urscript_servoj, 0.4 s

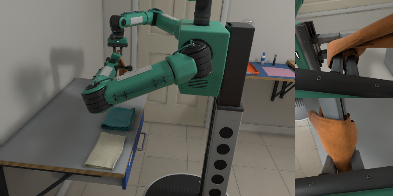R joints 102 55 -95 120 98 -91 -29, 490 -239 1082, 0 0 -100, 100 7 0, 22. L joints 70 21 -89 107 149 1 174, 490 -203 1094, 8 -100 0, 29 3 -96, 4. Torso joints 678. Base. Camera 155 1264 1523, 9 -91 -41, -99 -12 4
servoj([1.7734, 0.9547, -1.6575, 2.0974, 1.7101, -1.5807, -0.5036]) # right
rq_move(203) # right
servoj([1.2149, 0.3642, -1.5532, 1.8734, 2.6064, 0.0154, 3.0284]) # left
rq_move(246) # left
set_torso([0.678])
set_base([0.000, 0.000, 0.0000])

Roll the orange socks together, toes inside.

servoj([1.7718, 0.9632, -1.6552, 2.1000, 1.7044, -1.5768, -0.5173]) # right
rq_move(104) # right
servoj([1.2121, 0.3609, -1.5508, 1.8718, 2.6079, 0.0136, 3.0301]) # left
rq_move(255) # left
set_base([0.000, 0.000, -0.0001])
